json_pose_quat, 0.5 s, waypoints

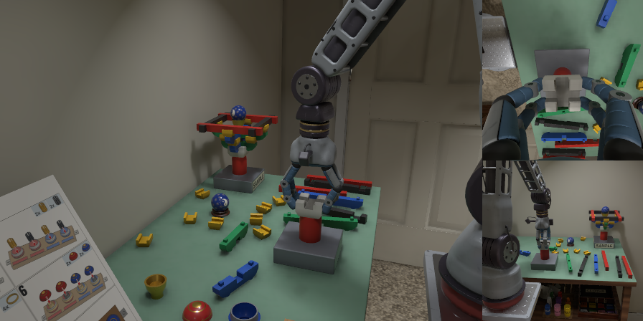R 638 -100 908, 0 0 -100, 100 0 0, 50, tips 18 -33 146, 18 33 146, -18 33 146, -18 -33 146. Base. Camera 494 672 1263, 35 -88 -32, -93 -36 -2
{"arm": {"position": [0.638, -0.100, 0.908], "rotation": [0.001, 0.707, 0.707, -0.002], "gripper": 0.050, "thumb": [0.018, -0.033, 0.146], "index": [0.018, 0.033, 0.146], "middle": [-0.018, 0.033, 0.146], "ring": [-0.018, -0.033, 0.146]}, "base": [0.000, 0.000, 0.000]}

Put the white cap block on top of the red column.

{"arm": {"position": [0.637, -0.100, 0.907], "gripper": 0.064, "thumb": [0.018, -0.040, 0.146], "index": [0.018, 0.041, 0.146], "middle": [-0.018, 0.040, 0.146], "ring": [-0.018, -0.040, 0.146]}}
